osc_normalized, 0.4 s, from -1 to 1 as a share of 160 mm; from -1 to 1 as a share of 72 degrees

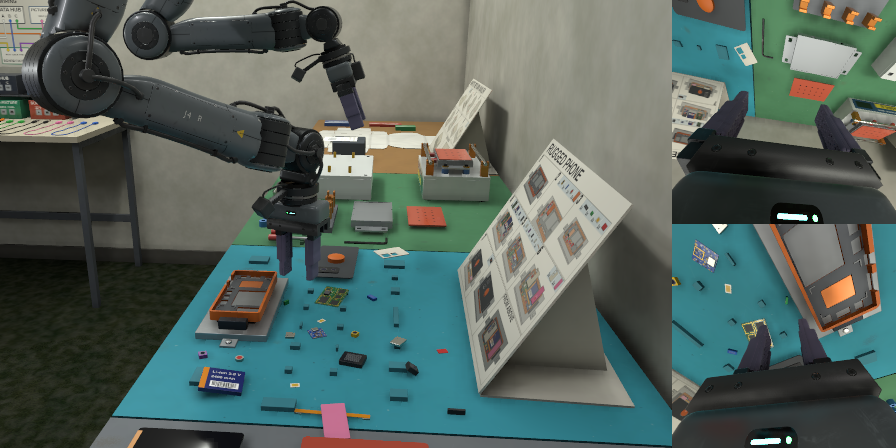R 194 -113 56, 0 0 -100, -94 34 0, 40. L 276 249 260, 34 0 -94, 0 100 0, 94. Base. Camera 324 -1087 458, -7 95 -31, 100 7 1

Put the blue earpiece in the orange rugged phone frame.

[0.580, 0.014, -0.012, 0.001, -0.002, -0.322, 0.14, 0.000, 0.000, 0.000, 0.000, 0.000, 0.000, -1.00, 0.000, 0.000, 0.000]
